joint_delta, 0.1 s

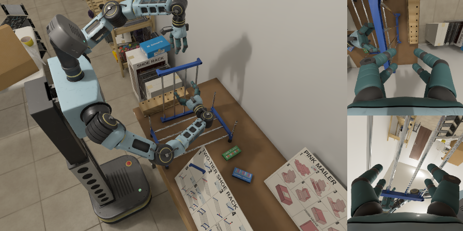R joints 41 28 -43 66 -45 69 -23, 542 -36 299, 0 100 -2, -94 -1 -33, 89, tips 18 -53 131, 19 52 131, -19 53 131, -19 -53 131. L joints 120 10 -107 52 -60 100 125, 558 81 493, -1 0 -100, 9 100 0, 34, tips 19 25 131, 19 -25 131, -19 -25 131, -19 24 131. Torso joints 812. Base. Camera 96 -802 1273, 26 53 -81, 89 -45 -1

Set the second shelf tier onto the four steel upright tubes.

R452466482436523476544501t500500500i500500500m500500500r500500500 L500500500500500500500501t500500500i500499500m500500500r500501500 B500500500
